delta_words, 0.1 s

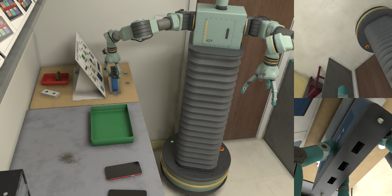R -180 842 1562, 2 100 1, 98 -2 18, 61, tips 0 -19 147, 42 25 148, -41 25 148. L 545 670 1101, 0 100 0, -98 0 17, 142, tips 0 82 147, 71 -41 147, -71 -41 147. Base. Camera 929, 2 54 84, 100 -3 0

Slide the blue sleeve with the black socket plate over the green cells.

R down 4 near 1 tipaway 0 close 15t500508497i498494500m503494500 L right 0 B500500500
